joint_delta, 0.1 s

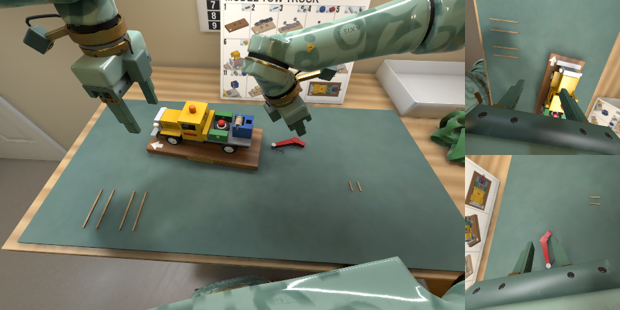R joints 116 31 -113 111 -137 125 116, 467 -228 89, 5 -51 -86, -99 -11 0, 35. L joints 119 31 -95 104 142 -110 -2, 468 111 185, 1 -1 -100, 94 -35 1, 70. Torso joints 271. Base. Head -10 55. Camera 165 -11 435, 57 -10 -82, -17 -98 0

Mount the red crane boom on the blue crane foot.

R452481502486481477535500 L503516496513507495499500 B500500500
